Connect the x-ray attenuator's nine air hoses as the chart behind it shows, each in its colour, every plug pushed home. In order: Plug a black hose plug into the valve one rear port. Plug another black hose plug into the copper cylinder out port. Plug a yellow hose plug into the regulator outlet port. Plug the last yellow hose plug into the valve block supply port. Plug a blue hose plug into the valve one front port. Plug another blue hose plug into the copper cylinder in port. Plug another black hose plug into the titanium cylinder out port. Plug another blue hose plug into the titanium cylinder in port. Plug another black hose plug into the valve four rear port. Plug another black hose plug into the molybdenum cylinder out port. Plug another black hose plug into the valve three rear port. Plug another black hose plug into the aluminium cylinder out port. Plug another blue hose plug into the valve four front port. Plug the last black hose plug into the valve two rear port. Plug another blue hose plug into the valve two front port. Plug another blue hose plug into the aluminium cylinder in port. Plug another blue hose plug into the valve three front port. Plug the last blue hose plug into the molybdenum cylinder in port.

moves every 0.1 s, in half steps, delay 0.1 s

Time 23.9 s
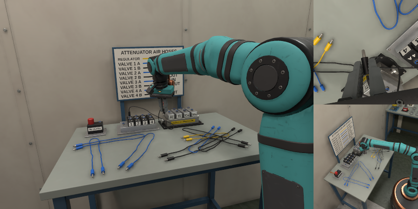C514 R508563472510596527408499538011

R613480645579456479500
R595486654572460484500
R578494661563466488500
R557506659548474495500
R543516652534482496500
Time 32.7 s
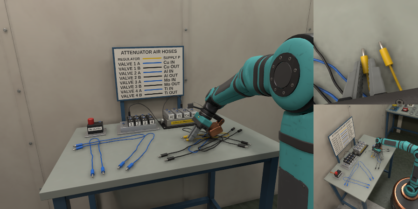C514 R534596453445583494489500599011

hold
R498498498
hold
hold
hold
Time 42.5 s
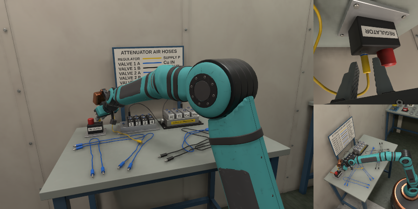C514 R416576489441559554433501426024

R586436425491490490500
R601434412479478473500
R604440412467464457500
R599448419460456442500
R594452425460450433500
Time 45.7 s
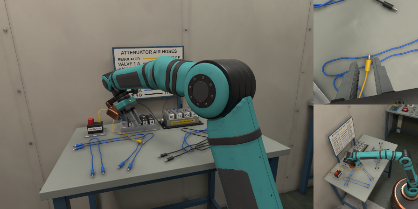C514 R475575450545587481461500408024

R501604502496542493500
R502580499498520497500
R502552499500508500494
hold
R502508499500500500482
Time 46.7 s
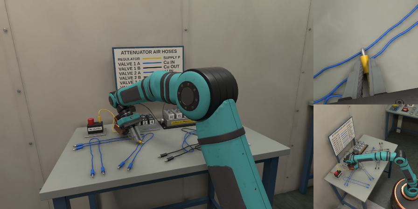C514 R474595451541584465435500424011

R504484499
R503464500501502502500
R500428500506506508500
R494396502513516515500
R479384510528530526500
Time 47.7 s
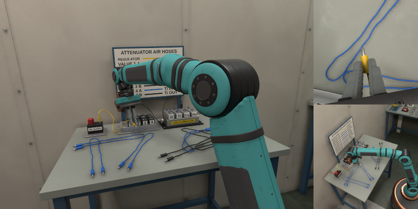C514 R467572455514597481417501445011

R421472541573562529500
R420478543576562525500
R421486545578562518500
R424488547580562511500
R431496554578560504500
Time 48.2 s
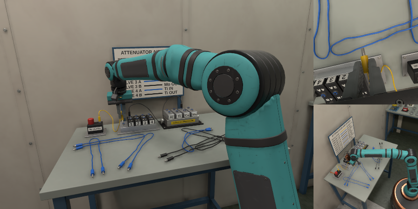C514 R452567463497596527401502484011

R437500564578560497500
R455506579578560491500
R475508591577560484500
R499514606568552482500
R518522613555544481500
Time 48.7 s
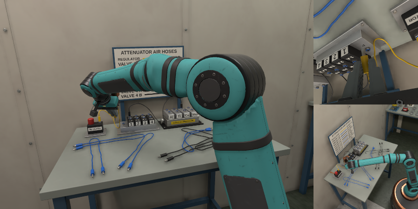C514 R442568476519572567403501526011

R530532604538528487500
R533538586522516491500
R528536560
R520528537
R512518519
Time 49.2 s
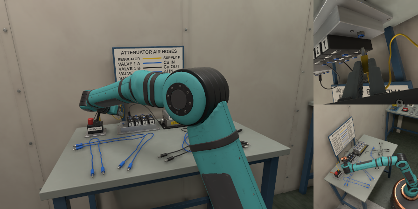C514 R446573494538551577410500545011

R506508508
hold
hold
hold
R504498498
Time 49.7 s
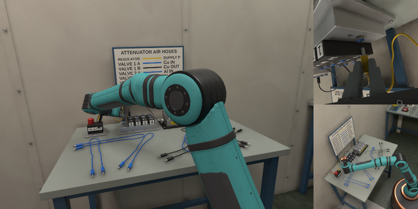C514 R447576497539551577411500545011

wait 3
R504498498
hold
hold
R504502498
R504506498
R504510498
R502512499
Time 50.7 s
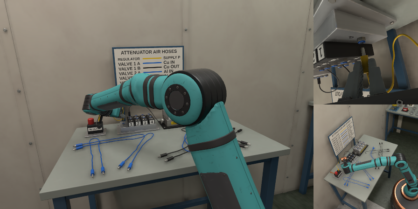C514 R447577497539551577411500545011

R502512499
R502514499
R502518499
R504524498
R504530498
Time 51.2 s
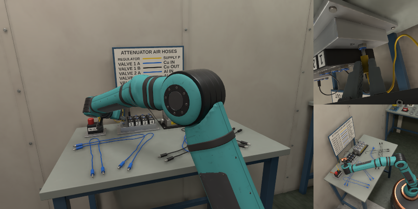C514 R447580497539550577411500545011

R504536498
R504530498
R502526499
R502506499
R502496499
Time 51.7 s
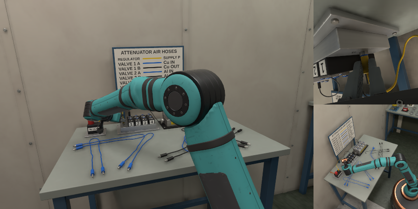C514 R447583497539548578410500544011

R502492499
hold
R504492498
hold
hold
R504496498500500500500
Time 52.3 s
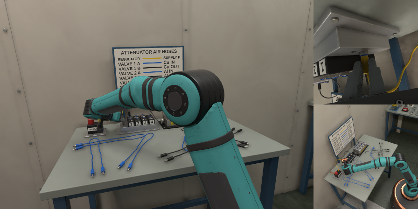C514 R447583497539551577411500545011

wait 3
R503496496500500500513
hold
hold
R502498499
R500496496
R495488485
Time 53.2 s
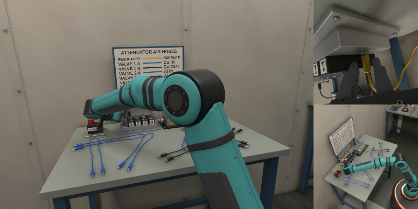C514 R447583497539551577411500545024

R485478465
R468466436501502502500
R453458410492504506500
R440454394471512517500
R437458393450520530500
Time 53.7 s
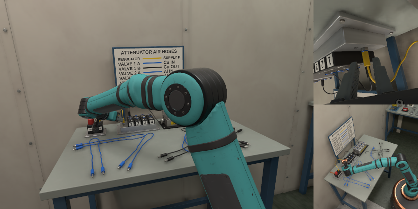C514 R443579489539552576411500545024

R437468402433526540500
R439476413425528547500
R439480420425528553500
R439480423425530557500
R439484426428530560500
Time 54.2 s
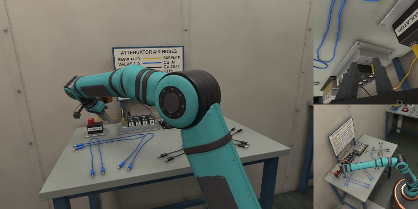C514 R431573471532584544419499559024

R437488427428530564500
R436492429431530567500
R437496430435530569500
R434502430438530568500
R434510432445528566500
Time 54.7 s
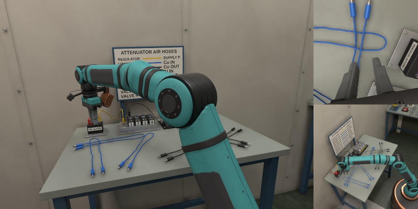C514 R419572457497600499433499574024

R436518433455522556500
R443524440468518544500
R455524453
R470522469490506515500
R485512483
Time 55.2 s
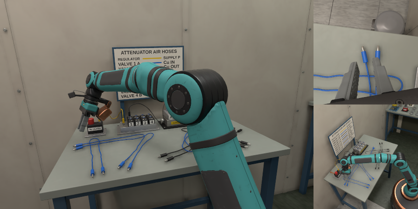C514 R407576445462589475444500583024

hold
hold
hold
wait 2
R502510497499500502500
R504526493497500505500
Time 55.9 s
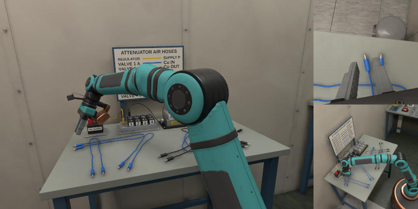C514 R405578443460587473445500583024

R506552492493498510500
R507570493490496515500
R506578494491496513500
R505574496493496510500
R504554498
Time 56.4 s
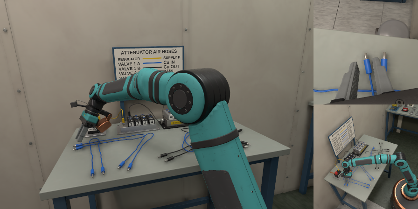C514 R405588442455584469444500583024

R504532498
hold
R503504500
hold
R501498498500500500494
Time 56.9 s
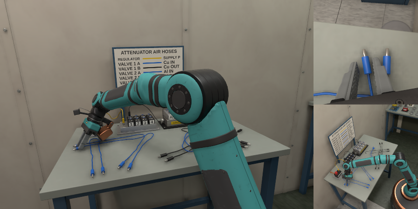C514 R406595442453582467443500582024

R501498498
hold
hold
R503496500500500500482
hold
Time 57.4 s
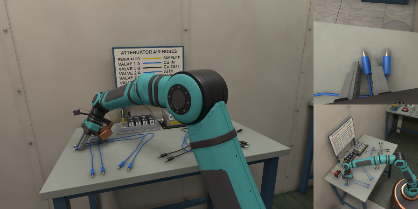C514 R406596442453582467443500582012

hold
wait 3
R501484498
R503466500
R506432499504498498500
R513402502509492491500
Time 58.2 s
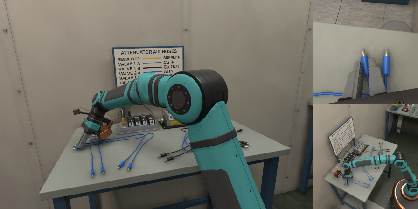C514 R406594442454582467443500582011

R535382512519480477500
R560380526531468463500
R582400537542460454500
R597424543552454449500
R604446547557450450500
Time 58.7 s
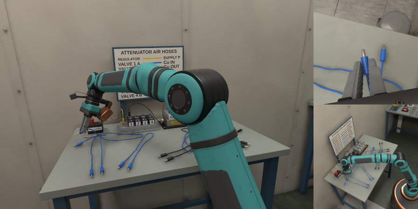C514 R412575445470592474432499573011

R608460549562448449500
R611468551565448453500
R612474552570448457500
R611478553574448463500
R609482555576448469500
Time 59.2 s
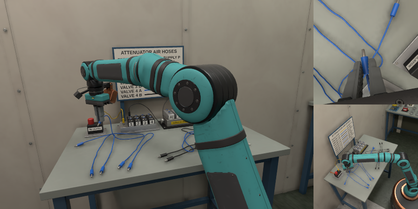C514 R432568455504600509412499547011

R605488563578448474500
R599496572580448479500
R589508591579448485500
R575516606576450491500
R554524615562458495500
